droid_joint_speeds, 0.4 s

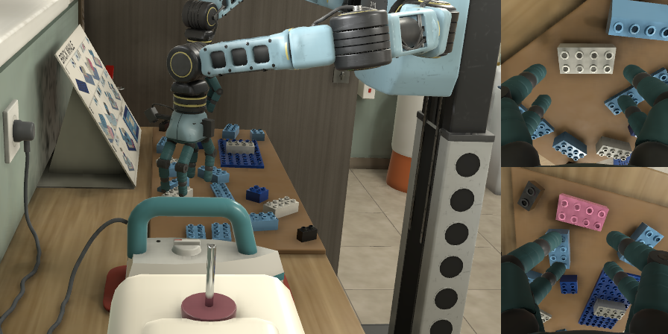R joints 108 41 -120 100 -79 70 40, 483 -181 85, 0 0 -100, -97 -24 0, 43, tips 19 -30 131, 19 30 131, -19 30 131, -19 -30 131. L joints 93 53 -106 87 -87 76 -88, 523 296 58, 0 0 -100, -53 -85 0, 76, tips 19 46 131, 19 -46 131, -19 -46 131, -19 46 131. Torso joints 661. Base. Camera 583 1559 506, -13 -94 -31, -99 12 6

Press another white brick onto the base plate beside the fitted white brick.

[0.00, 0.00, 0.00, 0.00, 0.00, 0.00, 0.00, 0.61, 0.000, 0.000, 0.000, 0.000, 0.000, 0.000, 0.000, 0.000, 0.000, 0.000, 0.000, 0.000, -0.10, -0.05, -0.02, -0.04, -0.05, -0.11, 0.02, 0.32, 0.000, 0.000, 0.000, 0.000, 0.000, 0.000, 0.000, 0.000, 0.000, 0.000, 0.000, 0.000, 0.000, 0.000, 0.000, 0.000]
